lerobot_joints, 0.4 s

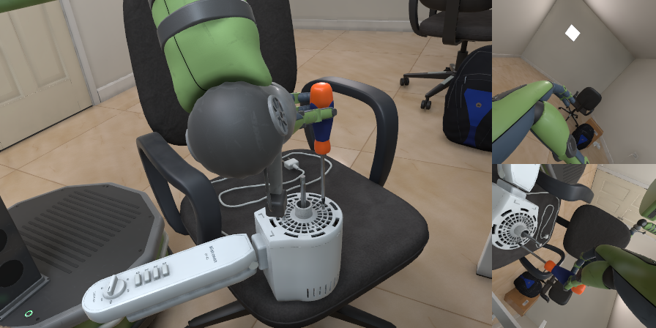R joints 106 69 -11 59 -115 -103 -73, 41 -813 770, 90 -40 -18, 36 91 -22, 21, tips 25 49 145, 23 86 145, 5 82 146. L joints -20 52 1 139 -4 -83 56, 532 -86 1014, 38 -88 -27, -92 -36 -12, 118, tips 15 27 141, 23 -110 144, 6 -110 144. Torso joints 525. Camera -432 -980 987, 72 47 -52, 50 -86 -10
{"right_j1.pos": 106.1, "right_j2.pos": 69.3, "right_j3.pos": -11.1, "right_j4.pos": 59.1, "right_j5.pos": -114.9, "right_j6.pos": -103.3, "right_j7.pos": -73.4, "right_grip.pos": 17, "right_thumb_x.pos": 25.5, "right_thumb_y.pos": 48.7, "right_thumb_z.pos": 145.4, "right_index_x.pos": 22.5, "right_index_y.pos": 86.5, "right_index_z.pos": 145.2, "right_middle_x.pos": 4.7, "right_middle_y.pos": 82.2, "right_middle_z.pos": 146.4, "left_j1.pos": -20.5, "left_j2.pos": 51.5, "left_j3.pos": 0.5, "left_j4.pos": 138.9, "left_j5.pos": -4.3, "left_j6.pos": -82.7, "left_j7.pos": 55.5, "left_grip.pos": 100, "left_thumb_x.pos": 15.1, "left_thumb_y.pos": 27.5, "left_thumb_z.pos": 140.9, "left_index_x.pos": 23.2, "left_index_y.pos": -110.2, "left_index_z.pos": 143.8, "left_middle_x.pos": 6.1, "left_middle_y.pos": -110.3, "left_middle_z.pos": 143.7, "t1.pos": 525.1}

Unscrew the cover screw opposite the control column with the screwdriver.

{"right_j1.pos": 105.4, "right_j2.pos": 73.0, "right_j3.pos": -11.9, "right_j4.pos": 49.6, "right_j5.pos": -118.2, "right_j6.pos": -107.2, "right_j7.pos": -71.7, "right_grip.pos": 5, "right_thumb_x.pos": 27.7, "right_thumb_y.pos": 88.6, "right_thumb_z.pos": 130.5, "right_index_x.pos": 23.1, "right_index_y.pos": 63.5, "right_index_z.pos": 141.8, "right_middle_x.pos": 6.0, "right_middle_y.pos": 66.1, "right_middle_z.pos": 142.1, "left_j1.pos": -20.5, "left_j2.pos": 51.4, "left_j3.pos": 0.6, "left_j4.pos": 138.9, "left_j5.pos": -4.2, "left_j6.pos": -82.6, "left_j7.pos": 55.5, "left_grip.pos": 100, "left_thumb_x.pos": 15.1, "left_thumb_y.pos": 27.5, "left_thumb_z.pos": 140.9, "left_index_x.pos": 23.2, "left_index_y.pos": -110.2, "left_index_z.pos": 143.8, "left_middle_x.pos": 6.1, "left_middle_y.pos": -110.3, "left_middle_z.pos": 143.7, "t1.pos": 524.5}
